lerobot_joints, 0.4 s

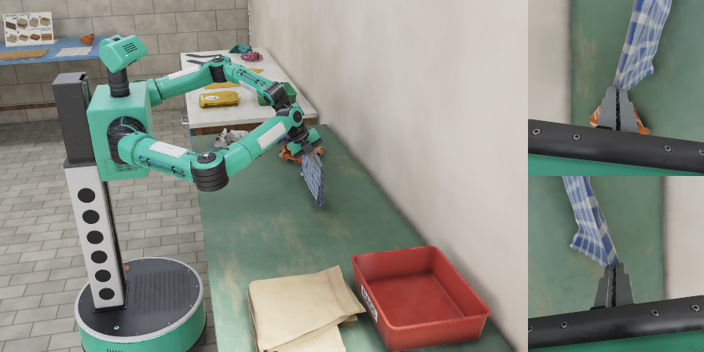R joints 91 51 -81 92 -110 78 -48, 735 -328 195, 50 -2 -87, 87 0 50, 2. L joints 104 8 -101 75 78 -73 -21, 741 -40 195, 50 0 -87, -87 1 -50, 2. Torso joints 546. Base. Camera 289 -1908 968, 14 88 -45, 98 -17 -3
{"right_j1.pos": 91.1, "right_j2.pos": 50.9, "right_j3.pos": -80.9, "right_j4.pos": 91.9, "right_j5.pos": -109.6, "right_j6.pos": 77.7, "right_j7.pos": -48.0, "right_grip.pos": 2, "left_j1.pos": 104.3, "left_j2.pos": 8.3, "left_j3.pos": -100.7, "left_j4.pos": 75.1, "left_j5.pos": 77.7, "left_j6.pos": -73.4, "left_j7.pos": -20.6, "left_grip.pos": 2, "t1.pos": 546.1, "forward.pos": 0.0, "left.pos": 0.0, "turn_left.pos": 0.0}

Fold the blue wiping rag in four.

{"right_j1.pos": 87.7, "right_j2.pos": 56.0, "right_j3.pos": -81.4, "right_j4.pos": 101.3, "right_j5.pos": -115.6, "right_j6.pos": 73.1, "right_j7.pos": -41.9, "right_grip.pos": 1, "left_j1.pos": 103.8, "left_j2.pos": 10.7, "left_j3.pos": -103.0, "left_j4.pos": 85.1, "left_j5.pos": 70.2, "left_j6.pos": -71.9, "left_j7.pos": -10.7, "left_grip.pos": 1, "t1.pos": 546.2, "forward.pos": 0.0, "left.pos": 0.1, "turn_left.pos": 0.0}
